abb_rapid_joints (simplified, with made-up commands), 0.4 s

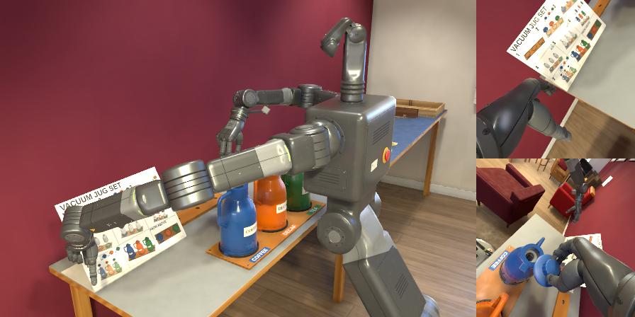R joints 91 30 -85 101 104 -60 -23, 410 12 337, 0 0 -100, 0 100 0, 28, tips 15 24 124, 23 68 126, 5 67 126, -10 43 56, -22 42 51. L joints 82 68 -110 51 145 -48 -73, 485 572 164, 0 0 -100, -86 51 0, 92, tips 15 6 125, 23 -101 125, 6 -100 125, -10 -41 66, -21 -39 59. Torso joints 363. Base. Camera -410 1107 811, 56 -76 -33, -81 -58 -2
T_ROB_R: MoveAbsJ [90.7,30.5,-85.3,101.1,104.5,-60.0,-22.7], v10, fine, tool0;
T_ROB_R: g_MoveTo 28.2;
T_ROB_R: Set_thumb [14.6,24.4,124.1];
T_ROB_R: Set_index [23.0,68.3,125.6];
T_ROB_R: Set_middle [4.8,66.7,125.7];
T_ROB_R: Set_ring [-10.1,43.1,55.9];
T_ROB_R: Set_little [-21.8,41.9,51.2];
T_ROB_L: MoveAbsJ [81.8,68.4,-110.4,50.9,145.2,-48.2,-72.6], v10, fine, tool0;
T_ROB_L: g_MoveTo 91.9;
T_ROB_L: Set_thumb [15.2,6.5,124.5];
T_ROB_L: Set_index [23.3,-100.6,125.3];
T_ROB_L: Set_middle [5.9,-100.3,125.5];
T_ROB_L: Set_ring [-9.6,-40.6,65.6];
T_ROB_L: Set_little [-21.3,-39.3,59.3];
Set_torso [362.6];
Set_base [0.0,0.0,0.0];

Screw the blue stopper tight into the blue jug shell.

T_ROB_R: MoveAbsJ [92.6,26.9,-87.4,107.5,99.9,-56.2,-11.4], v150, fine, tool0;
T_ROB_R: g_MoveTo 13.6;
T_ROB_R: Set_thumb [18.7,65.3,106.1];
T_ROB_R: Set_index [20.9,46.6,118.2];
T_ROB_R: Set_middle [5.1,44.8,115.6];
T_ROB_R: Set_ring [-10.2,42.8,55.8];
T_ROB_R: Set_little [-21.5,41.8,51.2];
T_ROB_L: MoveAbsJ [81.4,68.2,-110.3,50.6,145.4,-47.9,-72.9], v10, fine, tool0;
T_ROB_L: g_MoveTo 92.0;
T_ROB_L: Set_thumb [15.1,6.6,124.5];
T_ROB_L: Set_index [23.4,-99.8,125.9];
T_ROB_L: Set_middle [5.9,-100.7,125.4];
T_ROB_L: Set_ring [-9.6,-40.6,64.9];
T_ROB_L: Set_little [-21.3,-39.6,59.4];
Set_torso [365.4];
Set_base [0.0,-0.1,0.0];
